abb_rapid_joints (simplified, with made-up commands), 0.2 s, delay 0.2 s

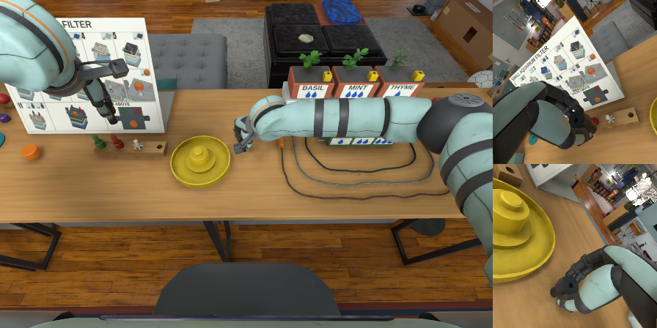R joints 73 34 -82 97 59 -67 84, 504 9 37, 0 0 -100, 89 46 0, 24, tips 12 20 105, 20 57 106, 6 56 106. L joints 92 85 -78 135 100 -106 134, 428 271 235, 0 0 -100, -88 -47 0, 22, tips 14 -23 105, 20 -58 105, 4 -57 104. Torso joints 353. Base. Head 0 54. Camera 106 3 543, 54 0 -84, 0 -100 0
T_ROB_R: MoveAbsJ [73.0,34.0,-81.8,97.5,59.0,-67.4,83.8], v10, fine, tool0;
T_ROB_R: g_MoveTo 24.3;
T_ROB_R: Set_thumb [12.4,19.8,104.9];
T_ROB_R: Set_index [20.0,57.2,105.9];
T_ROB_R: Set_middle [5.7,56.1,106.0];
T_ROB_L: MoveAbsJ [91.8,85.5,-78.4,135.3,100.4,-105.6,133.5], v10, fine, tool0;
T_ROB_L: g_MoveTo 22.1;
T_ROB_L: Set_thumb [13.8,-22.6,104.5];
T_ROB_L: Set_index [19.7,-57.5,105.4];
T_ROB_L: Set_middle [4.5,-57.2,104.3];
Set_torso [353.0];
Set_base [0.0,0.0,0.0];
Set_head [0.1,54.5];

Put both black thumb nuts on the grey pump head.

T_ROB_R: g_MoveTo 7.2;
T_ROB_R: Set_thumb [14.2,34.5,100.6];
T_ROB_R: Set_index [19.1,50.7,103.7];
T_ROB_R: Set_middle [4.8,50.4,103.1];
T_ROB_L: g_MoveTo 7.7;
T_ROB_L: Set_thumb [13.8,-34.6,101.5];
T_ROB_L: Set_index [19.0,-51.2,103.7];
T_ROB_L: Set_middle [5.5,-52.2,103.3];
Set_base [0.0,0.1,0.0];
Set_head [-0.1,54.4];
